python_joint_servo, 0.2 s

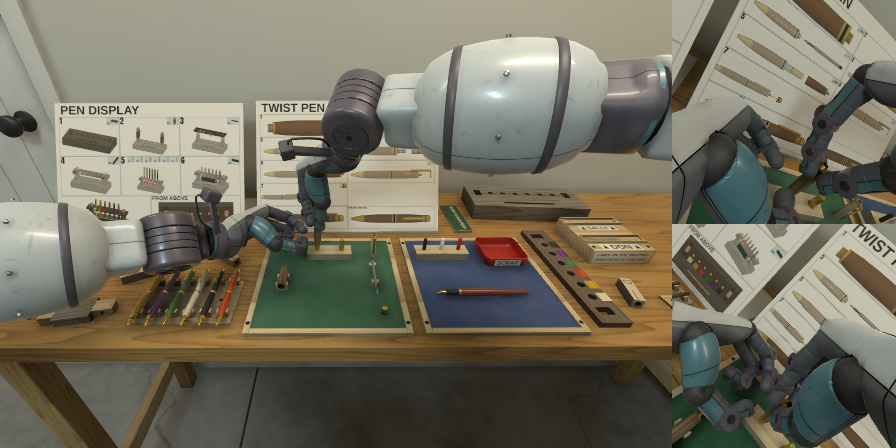R joints 140 31 -101 101 71 -60 56, 805 38 91, -1 0 -100, 92 38 -1, 2, tips 22 46 153, 34 66 154, 9 72 154. L joints 125 55 -104 109 37 -13 130, 808 61 45, 7 -91 -40, -99 -13 10, 13, tips 24 -34 134, 26 -81 136, 8 -54 93. Torso joints 276. Base. Head 0 32. Camera 268 0 420, 85 0 -53, 0 -100 0
right.servo_j([2.449, 0.532, -1.764, 1.768, 1.247, -1.054, 0.980])
right.gripper.move(0.002)
right.move_thumb(0.022, 0.046, 0.153)
right.move_index(0.034, 0.066, 0.154)
right.move_middle(0.009, 0.072, 0.154)
left.servo_j([2.178, 0.967, -1.818, 1.909, 0.648, -0.221, 2.267])
left.gripper.move(0.013)
left.move_thumb(0.024, -0.034, 0.134)
left.move_index(0.026, -0.081, 0.136)
left.move_middle(0.008, -0.054, 0.093)
torso.move(0.276)
base.move(0.000, 0.000, 0.000)
head.move(0.003, 0.564)

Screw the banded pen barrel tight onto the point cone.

right.servo_j([2.464, 0.446, -1.779, 1.774, 1.134, -1.324, 1.461])
right.gripper.move(0.000)
right.move_thumb(0.022, 0.055, 0.150)
right.move_index(0.033, 0.063, 0.153)
right.move_middle(0.009, 0.067, 0.152)
left.servo_j([2.179, 0.967, -1.819, 1.908, 0.649, -0.219, 2.267])
left.move_middle(0.008, -0.054, 0.092)
head.move(0.003, 0.565)
